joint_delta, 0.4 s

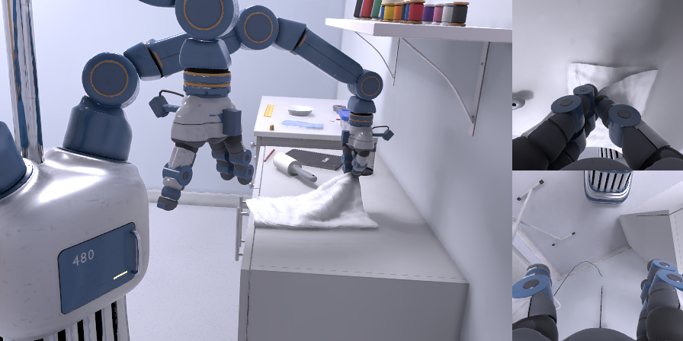R joints -16 32 1 92 -22 63 -61, 490 -80 1120, 0 0 -100, 0 100 0, 115, tips 0 -72 116, 15 70 117, -15 70 117. L joints 41 48 -11 57 -6 60 91, 430 618 965, 0 1 -100, 72 -70 -1, 0, tips 0 5 117, 16 -9 120, -16 -9 120. Torso joints 247. Camera 891 -589 1336, -51 81 -29, 84 55 5

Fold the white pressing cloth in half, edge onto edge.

L529548504445509502478500t500492495i499505498m501506497
